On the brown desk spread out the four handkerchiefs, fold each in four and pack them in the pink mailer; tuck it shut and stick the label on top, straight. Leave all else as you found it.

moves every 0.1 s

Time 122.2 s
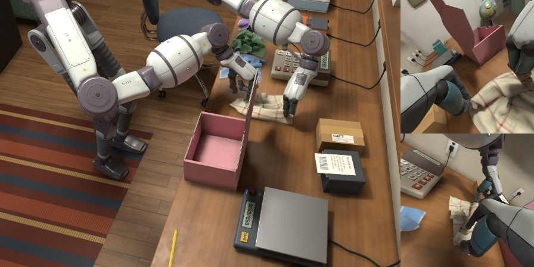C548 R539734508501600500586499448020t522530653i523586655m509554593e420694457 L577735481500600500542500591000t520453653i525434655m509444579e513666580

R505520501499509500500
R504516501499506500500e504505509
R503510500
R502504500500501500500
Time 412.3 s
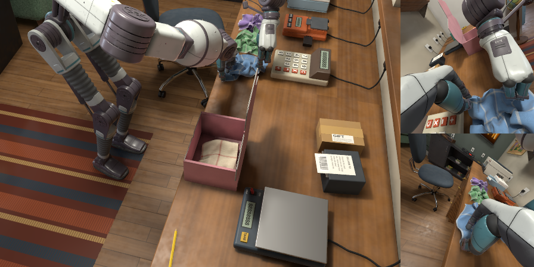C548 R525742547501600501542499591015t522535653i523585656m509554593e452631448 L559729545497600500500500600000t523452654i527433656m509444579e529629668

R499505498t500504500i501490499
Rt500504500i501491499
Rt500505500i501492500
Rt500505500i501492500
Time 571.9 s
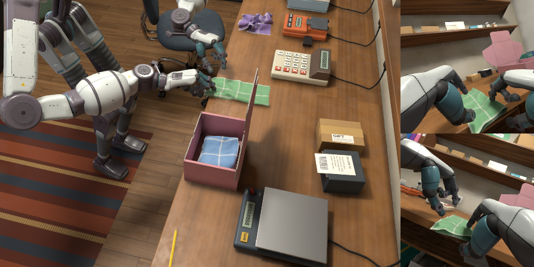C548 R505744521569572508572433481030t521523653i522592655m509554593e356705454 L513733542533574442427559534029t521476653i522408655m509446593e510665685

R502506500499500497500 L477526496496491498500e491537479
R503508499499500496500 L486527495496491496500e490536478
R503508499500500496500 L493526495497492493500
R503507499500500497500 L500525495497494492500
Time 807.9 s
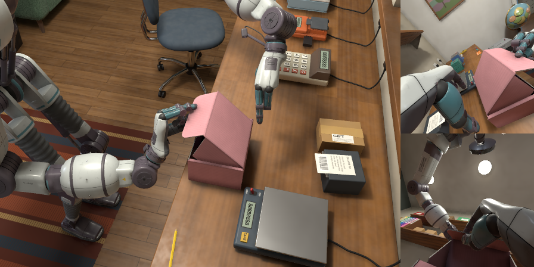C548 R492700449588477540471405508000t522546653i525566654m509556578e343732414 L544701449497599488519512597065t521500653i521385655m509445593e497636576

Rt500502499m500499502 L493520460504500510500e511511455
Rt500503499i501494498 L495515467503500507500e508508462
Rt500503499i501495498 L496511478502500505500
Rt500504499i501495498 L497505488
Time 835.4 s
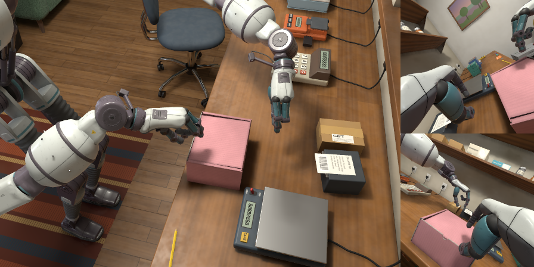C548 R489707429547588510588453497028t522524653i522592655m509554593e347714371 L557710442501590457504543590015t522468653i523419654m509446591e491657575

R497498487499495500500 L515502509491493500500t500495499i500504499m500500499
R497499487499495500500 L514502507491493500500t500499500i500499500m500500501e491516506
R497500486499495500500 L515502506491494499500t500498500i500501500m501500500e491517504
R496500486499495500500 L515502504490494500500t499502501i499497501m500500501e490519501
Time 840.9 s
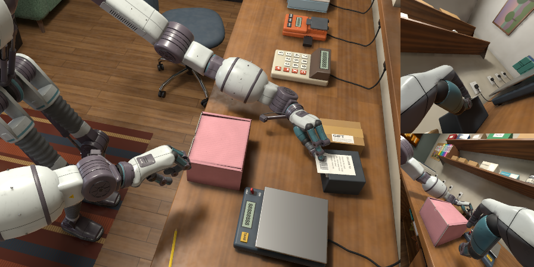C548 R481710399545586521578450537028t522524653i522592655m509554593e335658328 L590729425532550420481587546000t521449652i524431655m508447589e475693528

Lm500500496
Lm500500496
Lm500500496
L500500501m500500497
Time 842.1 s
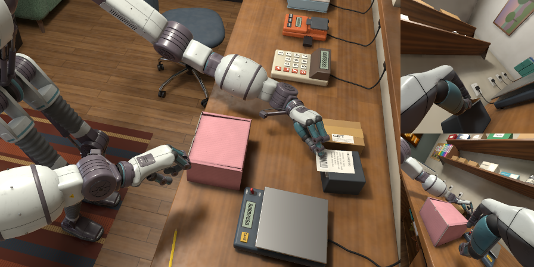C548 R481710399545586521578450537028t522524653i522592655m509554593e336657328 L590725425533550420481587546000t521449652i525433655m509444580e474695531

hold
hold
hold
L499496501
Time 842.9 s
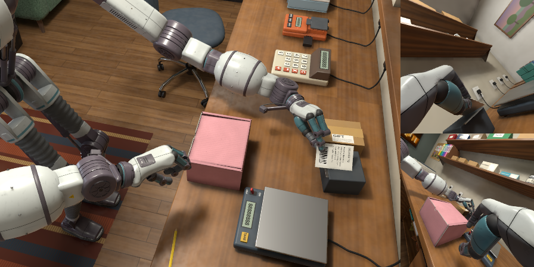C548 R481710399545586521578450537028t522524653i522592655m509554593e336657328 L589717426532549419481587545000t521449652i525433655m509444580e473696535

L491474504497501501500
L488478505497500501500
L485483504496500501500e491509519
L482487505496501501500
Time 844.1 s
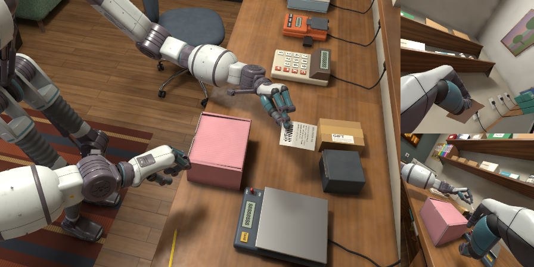C548 R481710399545586521578450537028t522524653i522592655m509554593e336657328 L559701434528537411477592531000t521449652i525433655m509444580e453712558

L470498507495501501500e476514510
L471501507495501501500
L472501507495501501500
L471501506495502501500
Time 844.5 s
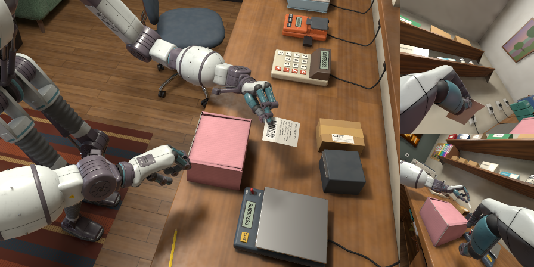C548 R481710399545586521578450537028t522524653i522592655m509554593e336657328 L547700437526531409475594525000t521449652i525433655m509444580e442718563

L471502505496502501500
L471501505496501501500e475511507
L471501505495501502500e474510507
L470502506495501502500
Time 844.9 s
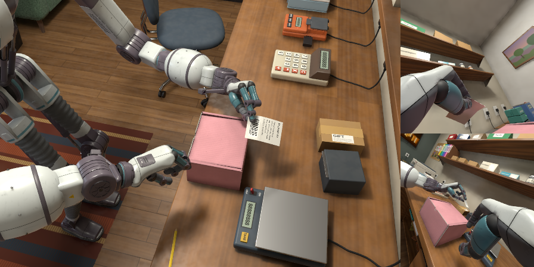C548 R481710399545586521578450537028t522524653i522592655m509554593e336658328 L534701440525526407473594519000t521449652i525433655m509444580e431723566

L470501506495501501500e468513498
L471502505496501501500t503496499e465514493
L471502504496501501500e467512494
L472501505495501501500
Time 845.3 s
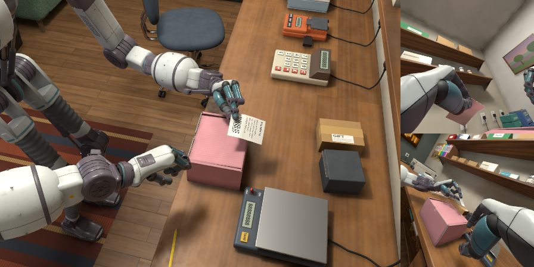C548 R481710399545586521578450537028t522524653i522592655m509554593e336657328 L522701442523521405472595514000t522449652i525433655m509444580e417728565

L472502506495501501500
L472503506496501501500
L473505505497501501500e473504503
L476508504e476503503
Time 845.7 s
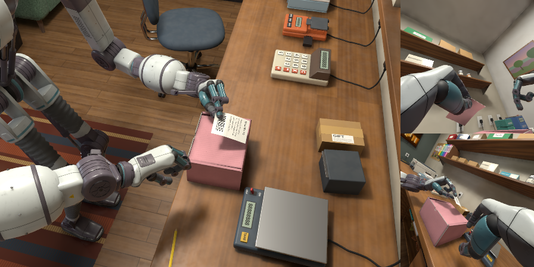C548 R481710399546586521578450537028t522524653i522592655m509554593e336657328 L510702445522516404470595509000t522449652i525433655m509444580e405731565

L480510503498501500500e479503501
L485508502
L491505501
L496502501
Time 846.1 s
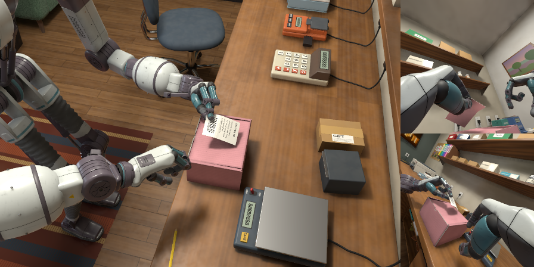C548 R481710399545586521578450537028t522524653i522592655m509554593e336658328 L504705446522515404471595508000t522449652i525433655m509444580e398732566

hold
hold
hold
L501501499
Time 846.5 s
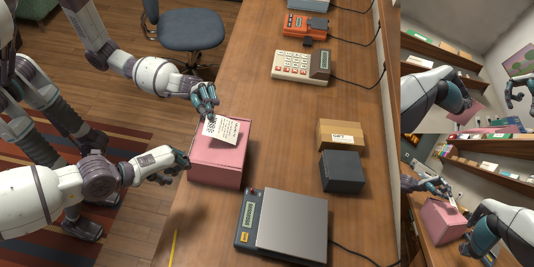C548 R481710399545586521578450537028t522524653i522592655m509554593e336658328 L504705446522515404471595508000t522449652i525433655m509444580e398732566

L502500498500501500500
L504500497500503500500
L506500497500505500500
L507501497500506500500
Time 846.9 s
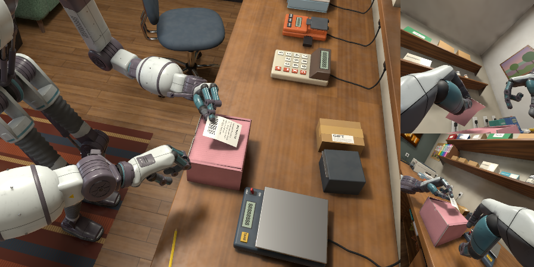C548 R481710399545586521578450537028t522524653i522592655m509554593e335658328 L506705445517515403471595510000t522449652i525433655m509444580e401731566

L507500497500505500500
L504500497500504501500
L502500498
L501500499500501500500
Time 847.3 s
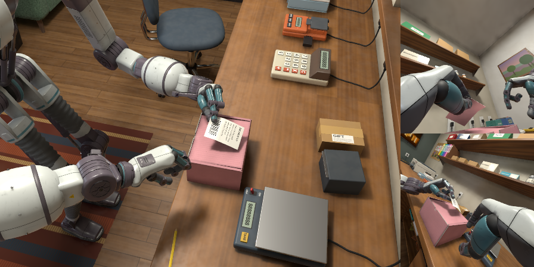C548 R481710399545586521578450537028t522524653i522592655m509554593e336658328 L508705444512515402471595511000t522449652i525433655m509444580e407731566

hold
hold
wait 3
L499500499
hold
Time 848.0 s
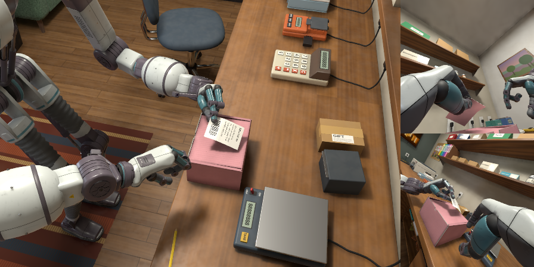C548 R481710399545586521578450537028t522524653i522592655m509554593e336658328 L507705443512515402471595511000t522449652i525433655m509444580e407731566

hold
hold
L500500500501500500500
L500500501502500499500
L500501501504500498500
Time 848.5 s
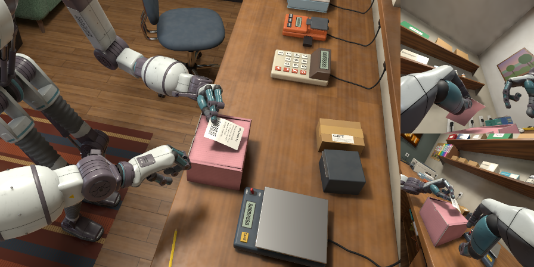C548 R481710399545586521578450537028t522524653i522592655m509554593e336658328 L507705443512516402472595512000t522449652i525433655m509444580e407730566

L500502501505500498500
L500502501507499498500
L500503501508499498500e511492520
L499503501508500497500
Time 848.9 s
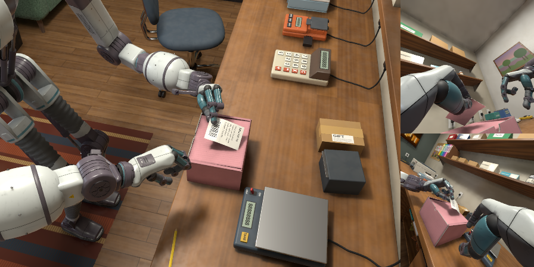C548 R481710399545586521578450537028t522524653i522592655m509554593e336658328 L507707444513525404475594521000t522449652i525433655m509444580e411728573

L498502501508500497500
L497502501508500497500
L497502501508500497500
L498503502508499497500
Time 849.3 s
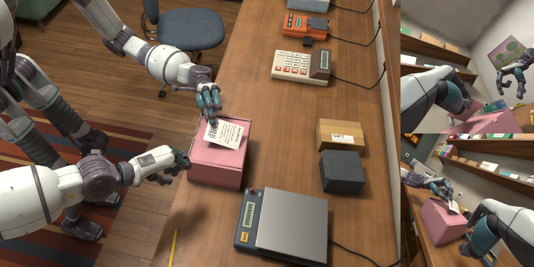C548 R481710399545586521578450537028t522524653i522592655m509554593e336658328 L506708444515535407479593532000t522449652i525433655m509444580e415724580

L498503502508499498500
L498502501508500498500e517485523
L498502501508500497500
L499502501507500497500
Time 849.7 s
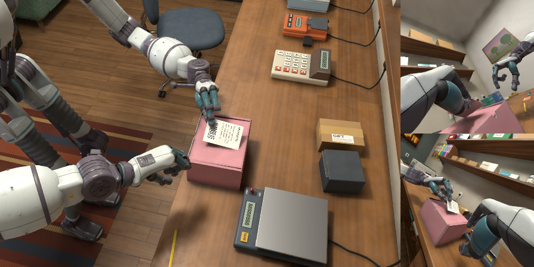C548 R481710399545586521578450537028t522524653i522592655m509554593e335658328 L506710445517545412482589542000t522449652i525433655m509444580e422719589

L499502501506500498500
L499502500505500499500
L499501500503500499500
hold
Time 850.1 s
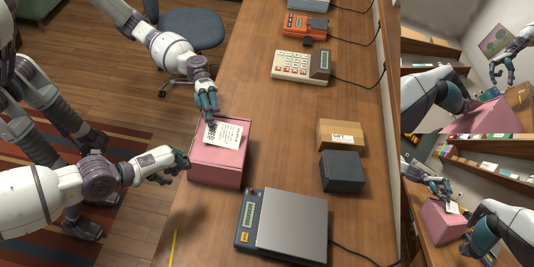C548 R481710399545586521578450537028t522524653i522592655m509554593e335658328 L505711445519551416484586548000t522449652i525433655m509444580e426714594

hold
hold
R502499501501501501500t500498500i500502500
R504497503501502502500
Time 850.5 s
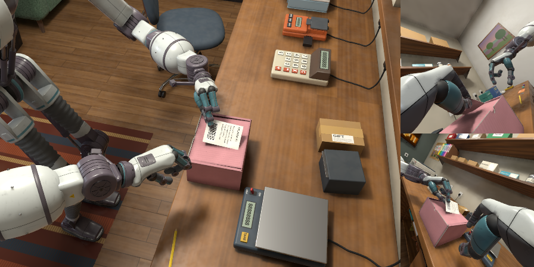C548 R482710399545587522579450535030t522523653i522593655m509554593e336658328 L505711445519551416484586548000t522449652i525433655m509444580e426714594

R507495506502503504500 L500501500
R510492508503505505500i499501500
R512491511504507506500 L500501500
R514491512504508507500 L500501500
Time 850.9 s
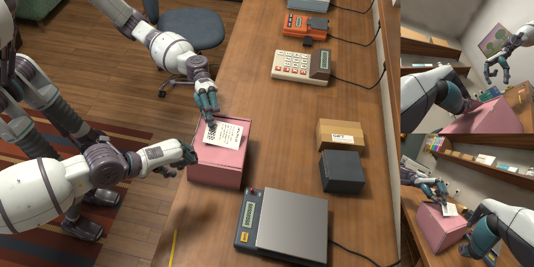C548 R486707403540589523585455527031t521522653i521594655m509554593e339666331 L505711445519551416484586548000t522449652i525433655m509444580e426714594

R516491513504508508500
R516492513504508508500 L500501500
R516494514504508508500 L500501500
R516496514504509508500 L500502500
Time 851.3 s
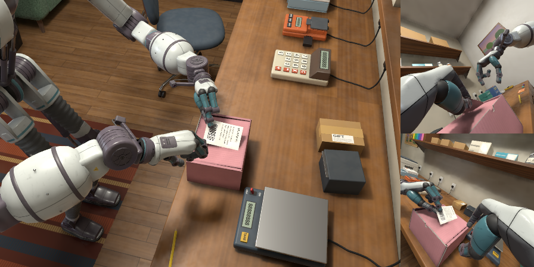C548 R492704409531592525593465514031t521522653i521594655m509554593e349678337 L505712445519551416484586548000t522449652i525433655m509444580e426715593

R517498514504509508500
R517500514504508508500 L500501500
R518501515504508507500
R518501515504508507500 L500501500
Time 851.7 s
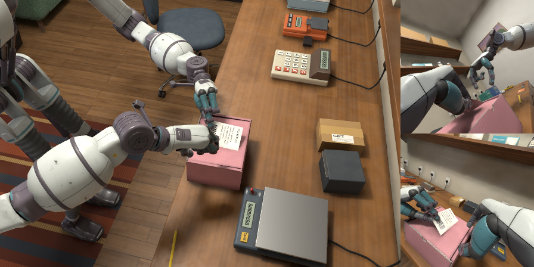C548 R499704415524593528597475500031t521522653i521594655m509554593e361688344 L505712445519551416484586548000t522449652i525433655m509444580e425715593

R518502515504508508500e532515517
R519502515504508508500e533512517 L500501501
R519504516504508508500
R519505516504508508500 L500501500
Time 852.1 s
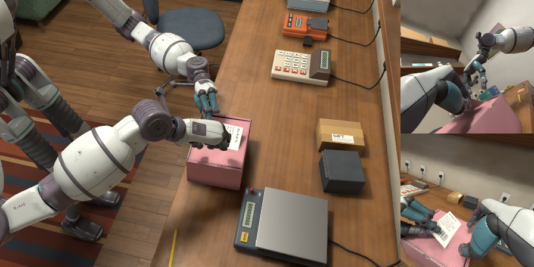C548 R507705421516593532598487487031t521522653i521594655m509554593e375694351 L505713445519551416484586548000t522449652i525433655m509444580e425715593

R519506517504508507500 L500501500
R518507518504508507500 L500502500
R516510517503506506500
R514514515502505504500 L500501500
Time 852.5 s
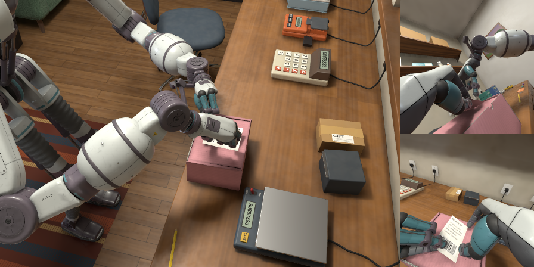C548 R514709428510593536597498477031t521522653i521594655m509554593e386699360 L505713445519550416484586548000t522449652i525433655m509444580e425716593

R510513511501503502500 L500501500
R506509507500502501500 L499501500
R502504503500501501500
R500501501
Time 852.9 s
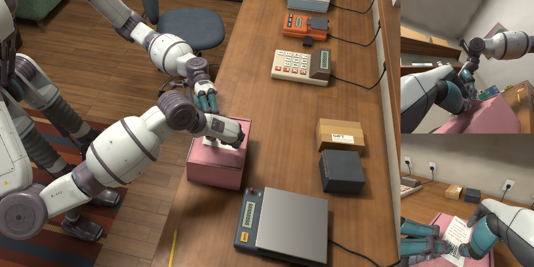C548 R516713431509593536597500474031t521522653i521594655m509554593e390701364 L505714445519551416484586548000t522449652i525433655m509444580e424716593

hold
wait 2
R500502500500501498500
R499504500499501496500
R499505500499501496500
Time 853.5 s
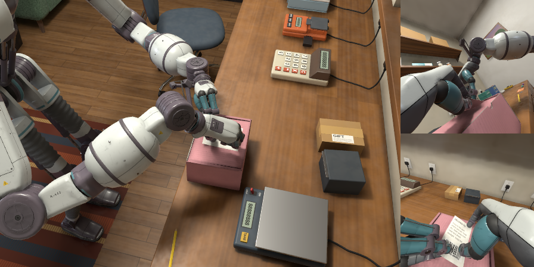C548 R516713431512593536596498474031t521522653i521594655m509554593e388702364 L505714445518551416484586548000t522449652i525433655m509444580e424716593

R499504500499501497500 L500500500
R500505500
R500504500500501499500
R501503500
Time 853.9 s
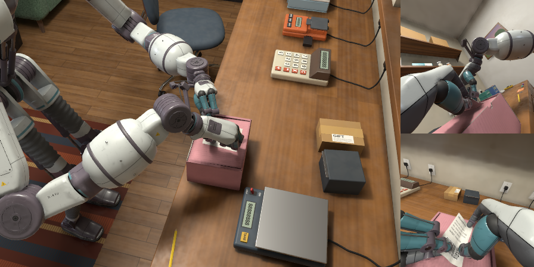C548 R516715431515593535596495472031t521522653i521594655m509554593e386703365 L505714445519551416484586548000t522449652i525433655m509444580e424716592

R500503500
R500503500
R500500500
hold
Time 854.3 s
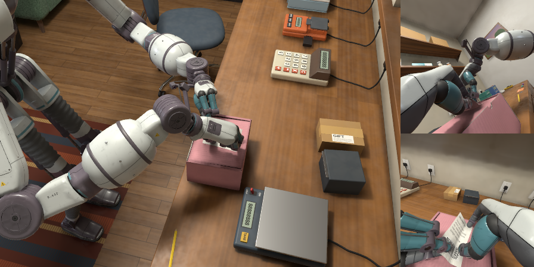C548 R516715431515592535596495472031t522522653i521594655m509554593e386704365 L505714445519551416485586548000t522449653i525433655m509444580e424716592

Rt499499501
hold
Rt499499500
hold
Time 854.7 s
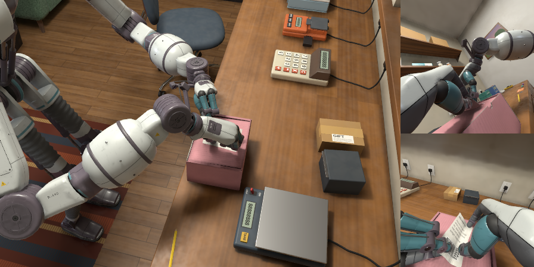C548 R516715431515592535596495472031t522522654i521594655m509554593e386704365 L505714445519551416484586548000t522449653i525433655m509444580e424716592

hold
hold
L500500500500499500500
L499500499500497500500
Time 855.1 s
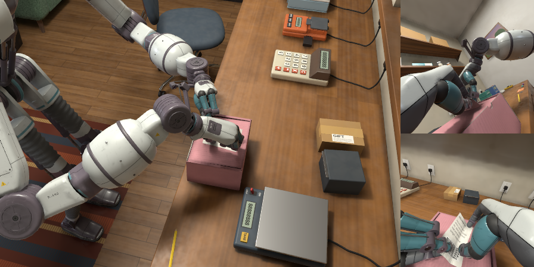C548 R516715431515592535596495472032t522522653i521594655m509554593e386704365 L505714445519551416484586548000t522449653i525433655m509444580e424716593

L498500499500496500500
L497500499500496500500
L498500499500496500500
L498500499500496500500
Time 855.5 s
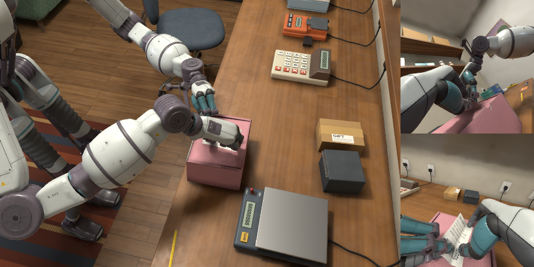C548 R516715431515592535596495472032t521522653i521594655m509554593e386704365 L504714445524551417481586547000t522449653i525433655m509444580e422716593

hold
L499500500500499500500
hold
hold
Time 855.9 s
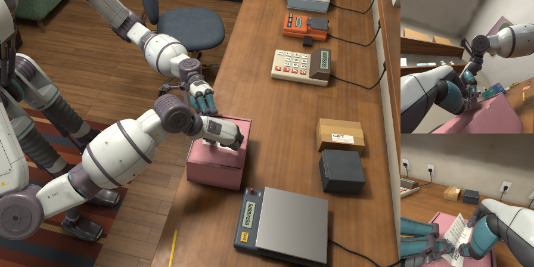C548 R516715431515592535596495472032t521522653i521594655m509554593e386704365 L504714445526551418480586547000t522449653i525433655m509444580e421716594

R500499500
R500497500
R500495500
R500494500
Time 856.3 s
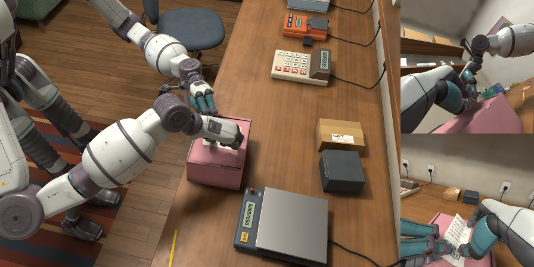C548 R516714431515592535596495472032t521522653i521594655m509554593e386703365 L504714445526551418480586547000t522449653i525433655m509444580e421716594

R500495500
R500495500
hold
hold
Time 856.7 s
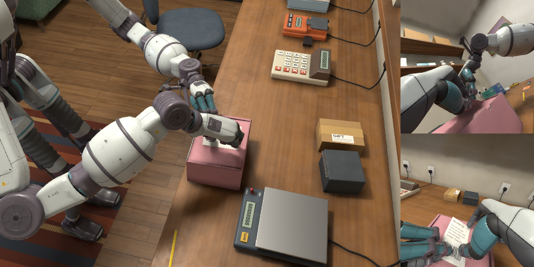C548 R516712431516592535596494472032t521521653i521594655m509554593e387703365 L504714445526551418480586547000t522449653i525433655m509444580e421716594

hold
R500500500500499501500
R500500500500499503500
R501500499501500505500 L500500500500501500500
